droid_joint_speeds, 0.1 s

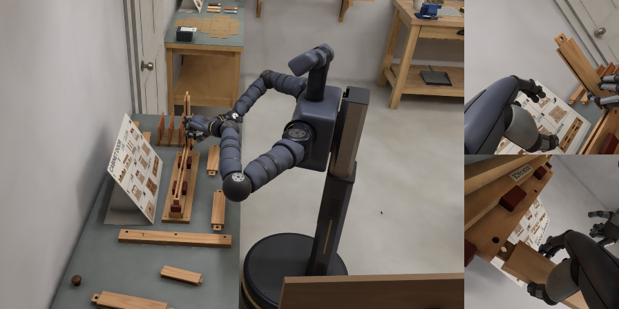R joints 75 43 -103 112 -60 -26 43, 578 -5 174, 96 28 2, -28 96 0, 42, tips 15 17 124, 24 74 125, 6 74 125, -10 43 56, -22 42 51. L joints 85 68 -81 141 28 -55 72, 500 147 269, 54 -22 -82, -76 30 -58, 66, tips 15 -6 125, 24 -87 126, 7 -87 126, -10 -40 66, -22 -39 59. Torso joints 631. Base. Camera -58 1660 1268, 21 -80 -56, -96 -28 5

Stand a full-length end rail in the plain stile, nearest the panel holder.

[-0.07, -0.02, 0.02, -0.05, -0.09, 0.00, 0.05, 0.72, 0.000, 0.000, 0.000, 0.000, 0.000, 0.000, 0.000, 0.000, 0.000, 0.000, 0.000, 0.000, 0.000, 0.000, 0.000, 0.00, 0.00, 0.00, 0.00, 0.00, 0.00, 0.00, 0.31, 0.000, 0.000, 0.000, 0.000, 0.000, 0.000, 0.000, 0.000, 0.000, 0.000, 0.000, 0.000, 0.000, 0.000, 0.000, 0.000, 0.000, 0.000, 0.00]
